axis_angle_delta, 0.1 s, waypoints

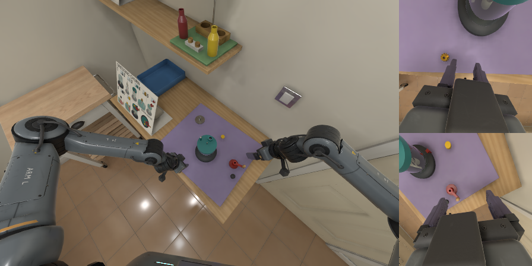R 455 -247 1065, 26 17 -95, 56 -83 0, 94. L 380 120 944, 26 -22 -94, -65 -76 0, 42. Base. Camera 221 8 1683, 43 6 -90, 13 -99 0

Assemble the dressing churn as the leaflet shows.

right position: 0.0 0.0 0.0; rotation: 0.84 -0.40 -0.35 0.3
left position: 2.1 2.6 0.8; rotation: 0.00 0.00 1.00 4.5
base: 0.0 0.0 0.0
